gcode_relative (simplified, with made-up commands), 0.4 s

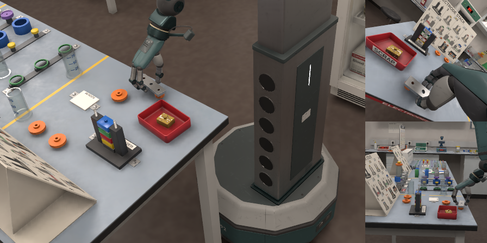R 88 421 887, -2 0 -100, 14 99 0, 31, tips 15 24 125, 21 70 125, 5 71 125. Base. Camera -862 1088 1826, 56 -45 -69, -70 -71 -10

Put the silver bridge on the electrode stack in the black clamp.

G91 G1 X0.0 Y0.0 Z0.0 A0.0 B0.0 C0.0 S10.9
M100 (thumb) 0.1 4.0 -0.8
M100 (index) 0.0 -3.7 0.0
M100 (middle) -0.5 -2.5 -0.2
